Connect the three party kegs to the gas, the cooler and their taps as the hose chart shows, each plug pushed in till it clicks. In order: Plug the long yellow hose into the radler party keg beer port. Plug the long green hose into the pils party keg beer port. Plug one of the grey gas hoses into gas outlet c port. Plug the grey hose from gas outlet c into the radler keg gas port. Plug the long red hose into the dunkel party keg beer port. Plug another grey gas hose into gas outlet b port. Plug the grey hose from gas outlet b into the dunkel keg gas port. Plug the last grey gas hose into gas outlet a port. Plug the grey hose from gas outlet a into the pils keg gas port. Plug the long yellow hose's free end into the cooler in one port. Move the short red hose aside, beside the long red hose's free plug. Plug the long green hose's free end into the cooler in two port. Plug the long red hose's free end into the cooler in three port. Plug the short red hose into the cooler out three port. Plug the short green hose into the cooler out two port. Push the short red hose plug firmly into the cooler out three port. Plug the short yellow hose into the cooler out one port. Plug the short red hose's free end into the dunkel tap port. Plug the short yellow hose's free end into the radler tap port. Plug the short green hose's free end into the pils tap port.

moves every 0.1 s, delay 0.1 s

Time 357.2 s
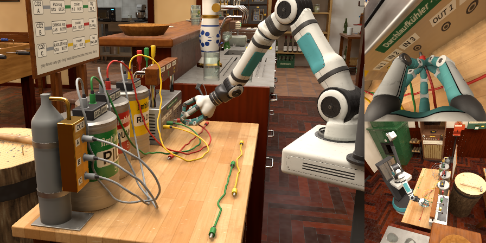C516 R503616685422560518558580486008t500488642i511495645m510507644r491507644l488496644e594503620

R492498501
R495498501
R497498501
R498499501
R498499500
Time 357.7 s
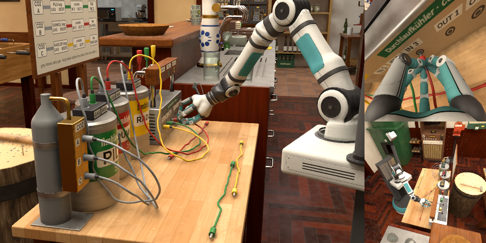C516 R500615685421559517558581488008t500488642i511495645m510507644r491507644l488496644e593504620

R498499500
hold
R500499500
hold
hold
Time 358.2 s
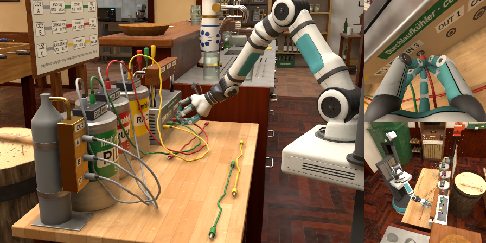C516 R499615685421559517558581487008t500488642i512495645m510507644r491507644l488496644e592504620

R496499501500500501500t500511494i475509482m483483483r517482483l524509482
R492499502t500512492i474510480m482481481r518481481l526509480
R489500502501500502500t500512492i473510479m481481480
R488501502501500503500r519480480l527508480
R488499502m481480480
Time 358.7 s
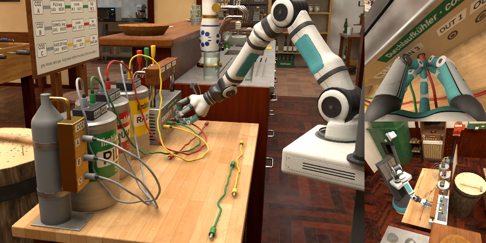C516 R497615686420558518557582488006t500490641i511496644m510507644r491507644l489497644e591505621

R487499502
R487499502500499499500
R490498502499500496500
R490497502499500496500
R491497502500500496500t500509494
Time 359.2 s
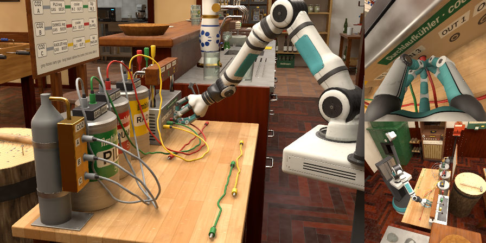C516 R495615686421559517558580487006t500491640i511497644m510507644r491508644l489497644e590505621

R494498501500499499500
R498499500501500503500
R502500499501500504500
R504500499501500503500
R504500499
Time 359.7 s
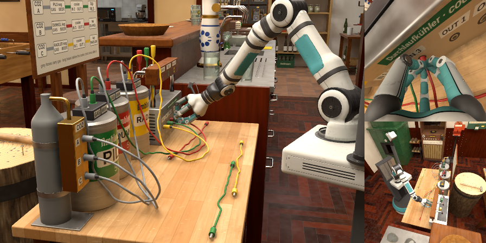C516 R496615686422560517558580487006t500491640i511496645m510507644r490507644l489497644e591505621

hold
R503499499
hold
Rm482481481r518481481
R502499499t500504498i482507487m487489488r513488488l518506487
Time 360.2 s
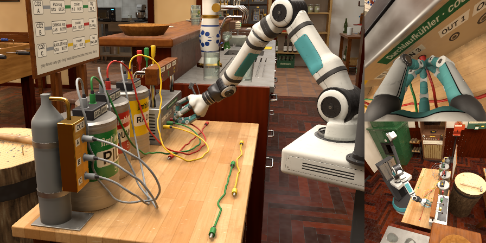C516 R496615686421559517557581488005t500490641i511496645m510505644r490506644l489496645e591505621

R501499499t500492503i500501497m498503498r502503498l500500497
Rt500484505i513497501m506514502r494514502l487496501
Rt500483506i515496502m508516503r493516503l485495502
Rt500488504i515496503m507517504r493517504l485496503
R502499500t500496502i507498502m502508502r497508502l493498502
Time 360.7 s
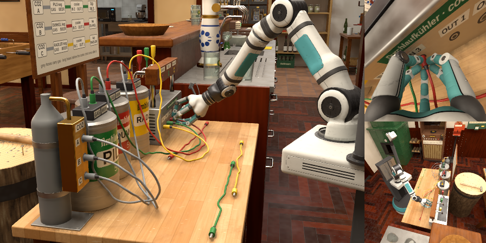C516 R496615686421559517557581488027t500477645i520493645m514515645r487515645l480493645e591505621

Ri501500500m499502500r500502500l498500500
Rt500501500l501500500
Rm499499500
hold
R502498500t500499499i501500500m501501500r499500500l499500500
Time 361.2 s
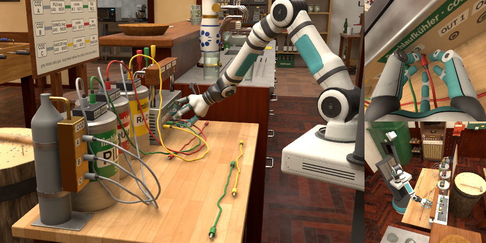C516 R496615686421559517557581488039t500473647i526492647m516522646r484523646l474492646e591505621

R506495499t500495499i505498500m503504500r497503500l495499500
R511492497r497504500l495498500
R518487496t500496500
R524482495l498499500
R529478494
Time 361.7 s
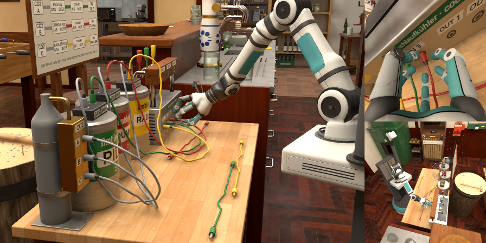C516 R500612685421559518557581488047t500468646i530490647m519526647r481526646l470490646e594502618

R530478494
R527482498500506500500
R522489502499512501500
R515495506498516500500
R511499509498518500500
